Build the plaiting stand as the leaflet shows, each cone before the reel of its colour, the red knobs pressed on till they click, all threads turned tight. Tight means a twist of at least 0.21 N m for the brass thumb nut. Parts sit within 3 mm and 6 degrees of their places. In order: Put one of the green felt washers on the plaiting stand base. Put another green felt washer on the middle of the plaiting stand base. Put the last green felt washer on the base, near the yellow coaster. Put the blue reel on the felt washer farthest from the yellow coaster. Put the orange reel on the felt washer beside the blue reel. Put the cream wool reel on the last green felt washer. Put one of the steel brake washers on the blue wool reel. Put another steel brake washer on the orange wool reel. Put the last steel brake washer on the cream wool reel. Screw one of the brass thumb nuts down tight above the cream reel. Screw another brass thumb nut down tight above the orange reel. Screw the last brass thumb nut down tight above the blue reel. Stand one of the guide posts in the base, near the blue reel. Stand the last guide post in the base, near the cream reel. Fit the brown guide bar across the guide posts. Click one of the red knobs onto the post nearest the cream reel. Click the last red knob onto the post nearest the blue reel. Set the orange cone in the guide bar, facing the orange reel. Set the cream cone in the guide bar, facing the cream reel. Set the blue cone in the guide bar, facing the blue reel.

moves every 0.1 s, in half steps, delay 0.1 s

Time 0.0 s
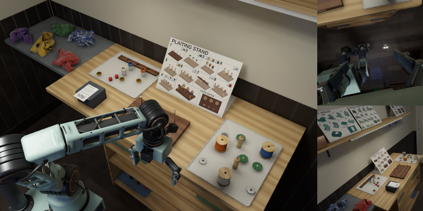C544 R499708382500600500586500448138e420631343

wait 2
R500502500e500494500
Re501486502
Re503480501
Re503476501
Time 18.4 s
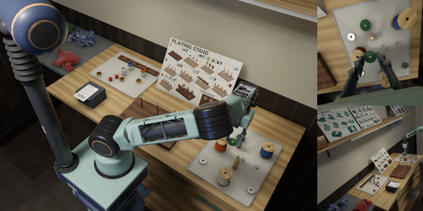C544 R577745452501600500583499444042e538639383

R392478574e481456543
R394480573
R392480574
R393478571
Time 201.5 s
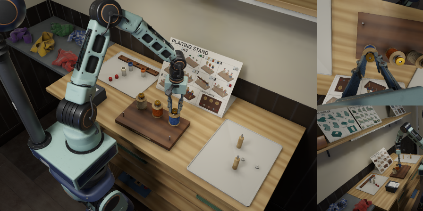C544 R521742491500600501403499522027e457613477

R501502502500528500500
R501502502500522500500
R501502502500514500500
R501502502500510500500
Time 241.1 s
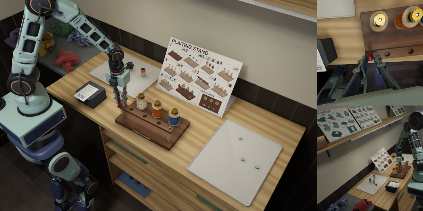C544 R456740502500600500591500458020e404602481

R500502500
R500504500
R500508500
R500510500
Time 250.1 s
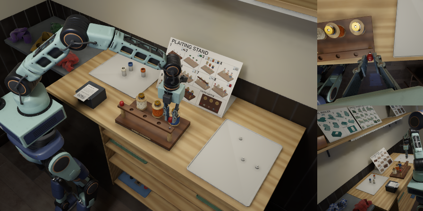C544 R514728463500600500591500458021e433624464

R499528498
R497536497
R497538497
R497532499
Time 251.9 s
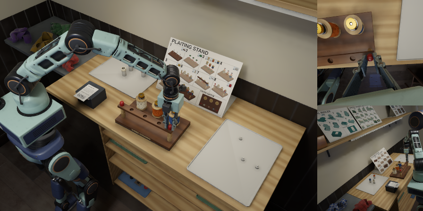C544 R514741463501600500591499458021e437629464

R502502499500500500500
hold
R500502500
hold
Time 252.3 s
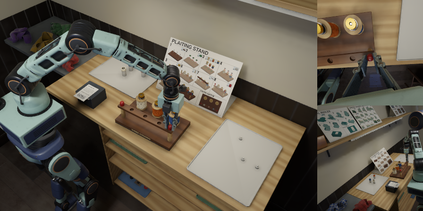C544 R514741463501600500591499458021e436628464

hold
R500502500501500502500
R500502500501500502512
R498502501
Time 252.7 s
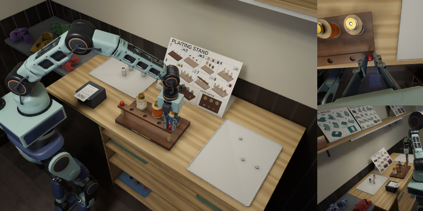C544 R514741463501600500591499458021e436629464

hold
hold
R500498500
R501482502
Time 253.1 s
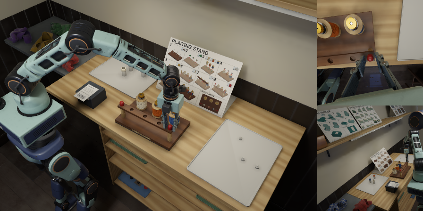C544 R514741463500600500591500458033e436629464

R498462505
R492452532
R482452564
R471472597
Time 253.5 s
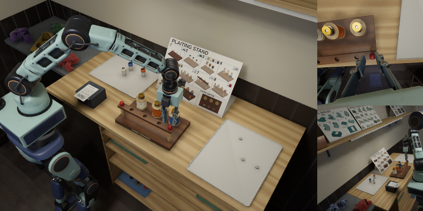C544 R513733468501600500591500458033e434625465

R466496614499500503509
R465512628
R466514630
R464514626
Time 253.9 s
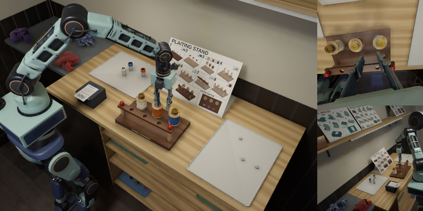C544 R504733496500600500591500458042e430620479

R462514625
R463516628502498499500
R463516628
R462514627
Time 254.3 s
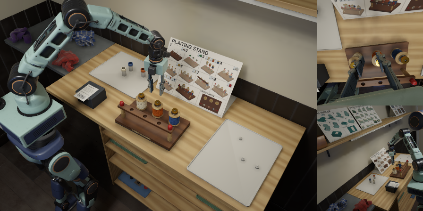C544 R497736520500600500591500458042e428620489

R463514628
R465514628
R464514626
R464514626
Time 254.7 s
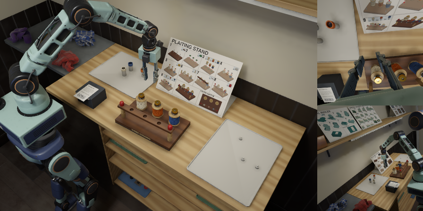C544 R489739548500600500591500458042e427623503

R464514626
R465514623500498500500
R467514616
R471518597
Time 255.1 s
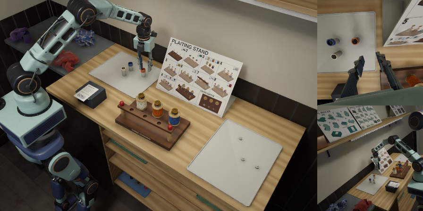C544 R481742578500600499591500459042e425634522

R477522579
R488526549
R494528522
R498518505
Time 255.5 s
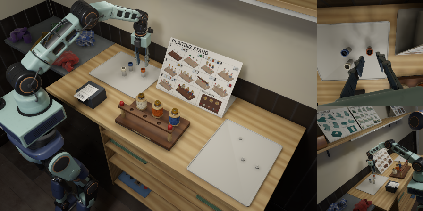C544 R477748590500600499591500459042e425642529

R500506500
hold
hold
R503514503
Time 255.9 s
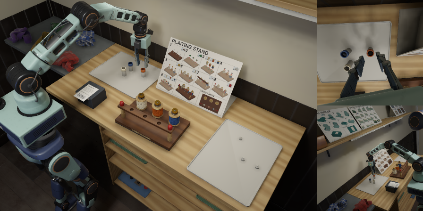C544 R477748590500600500591500459042e425642529

R506528504
R505536502
R503534501
R500526500
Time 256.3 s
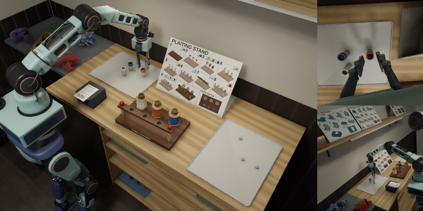C544 R478755591500600500591500459042e426647531

R500520500
hold
hold
R500500500
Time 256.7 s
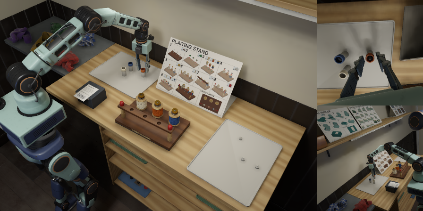C544 R478758591500600500591500459042e427648531

hold
R500500500500500500482
R500500500
hold
hold
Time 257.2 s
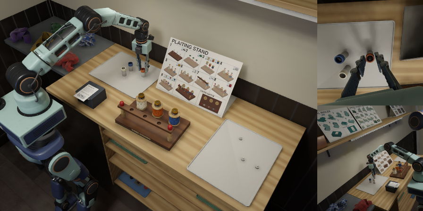C544 R478758591500600500591500459028e427648531

hold
hold
R500496500500500500495
R500480500
R500456500
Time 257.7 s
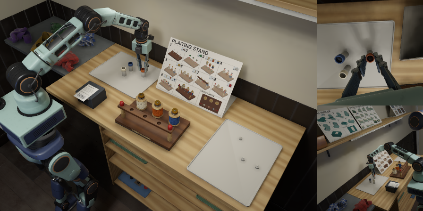C544 R478757591500600500591500459027e427648531

R499424498
R501404491500502500500
R502402464500506500500
R504418433500512500500
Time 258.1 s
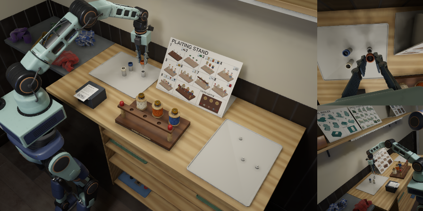C544 R478740589501600500591500458027e424639528

R506448402501516502500
R510474379499520503500e492436425
R508488371499520503500
R508490371498520501500
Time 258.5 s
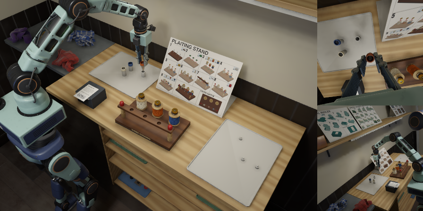C544 R480730566501600501585500447027e421623514

R508490371498522501500
R508490371498522501500
R510490370499522503500
R508490371499520503500
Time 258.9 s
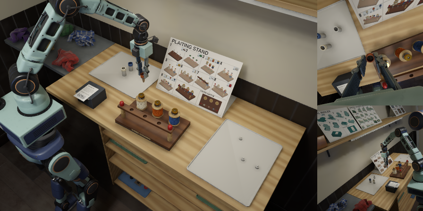C544 R482727535500600501574500432027e416611497

R509490368498520501500
R508490371498522501500
R508490371498522501500
R509492377498520501500
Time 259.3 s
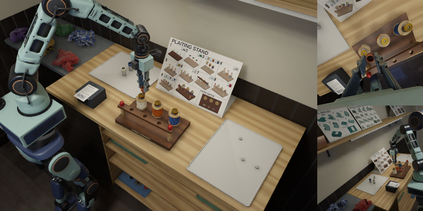C544 R483726510500600501563501423027e413608488

R508494390498518501500
R507498408498516501500
R505508430498512501500
R504518453500508500500
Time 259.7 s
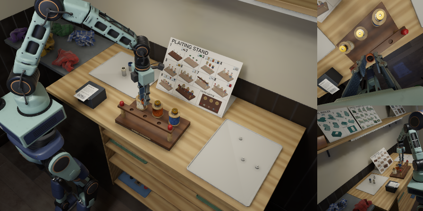C544 R485725487500600500553500415027e412606480

R501520476
R500514494
R501508502
hold
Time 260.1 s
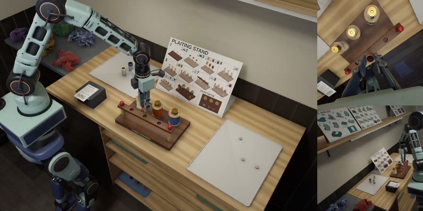C544 R485728483500600501551501414027e414607478

hold
hold
R499510498
R499522498498500501500
R499524498
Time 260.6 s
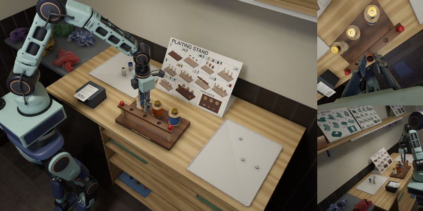C544 R485729483500600500551500414027e415607478

R500520500
R498528501
R498536501
R501532502
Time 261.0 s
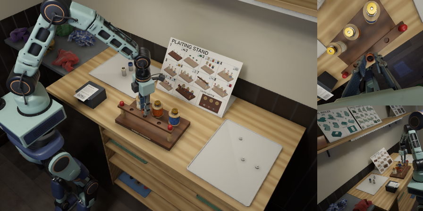C544 R485735482499600500551500414027e418609479

R500522500
R500512500
hold
hold
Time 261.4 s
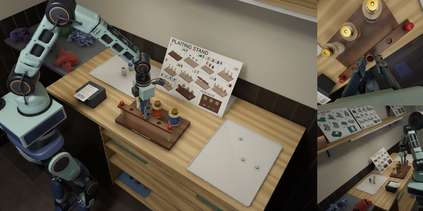C544 R485740483499600500551500414027e420611479

hold
R500500500500500500513
hold
hold
